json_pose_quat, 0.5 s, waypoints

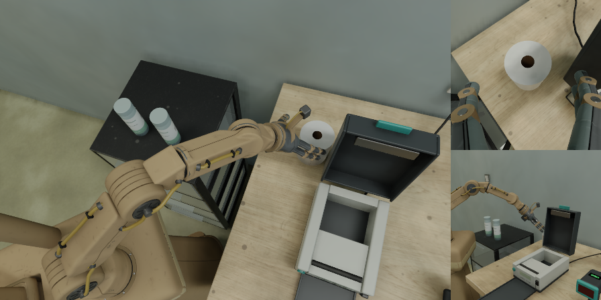R 600 90 1068, 67 9 -74, 14 -99 0, 106, tips 0 -63 122, 10 62 123, -10 62 123. Camera 368 -162 1733, 7 41 -91, 90 -41 -12
{"arm": {"position": [0.600, 0.090, 1.068], "rotation": [0.024, -0.929, -0.067, -0.362], "gripper": 0.106, "thumb": [0.000, -0.063, 0.122], "index": [0.010, 0.062, 0.123], "middle": [-0.010, 0.062, 0.123]}}

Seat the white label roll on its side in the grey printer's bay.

{"arm": {"position": [0.623, 0.087, 1.040], "rotation": [0.030, -0.918, -0.067, -0.390], "index": [0.010, 0.065, 0.123]}}
